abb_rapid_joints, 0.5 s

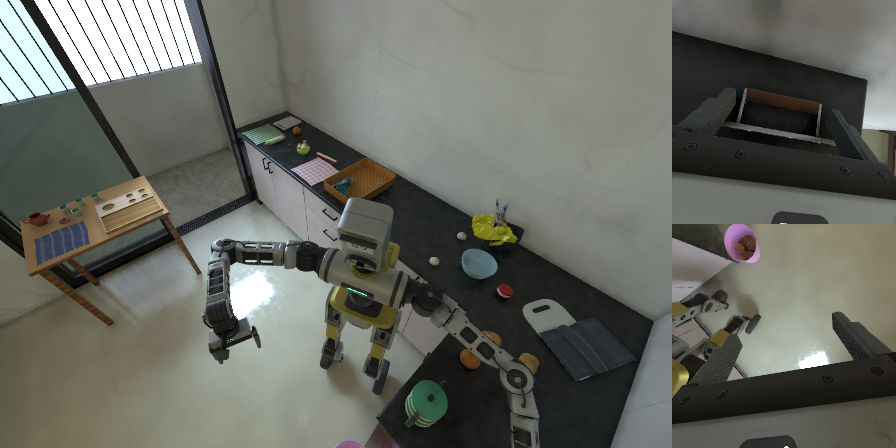R joints 103 68 -85 111 102 -94 -3, 412 -282 283, 11 13 -99, 74 -67 0, 110. L joints 77 71 -115 56 65 -38 78, 439 709 32, 25 55 -80, 91 -42 0, 110. Torso joints 480. Base. Camera 592 134 1217, -64 -28 -72, -41 91 0
T_ROB_R: MoveAbsJ [103.3,67.8,-85.4,110.9,101.7,-94.1,-3.3], vmax, fine, tool0;
T_ROB_R: g_MoveTo 110.0;
T_ROB_L: MoveAbsJ [76.9,70.6,-114.9,56.2,64.7,-38.3,77.5], vmax, fine, tool0;
T_ROB_L: g_MoveTo 110.0;
Set_torso [480.3];
Set_base [0.0,0.0,0.0];

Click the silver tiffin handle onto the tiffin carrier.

T_ROB_L: MoveAbsJ [73.4,67.4,-114.3,49.9,68.8,-35.3,74.6], vmax, fine, tool0;
Set_base [-0.1,0.0,0.0];
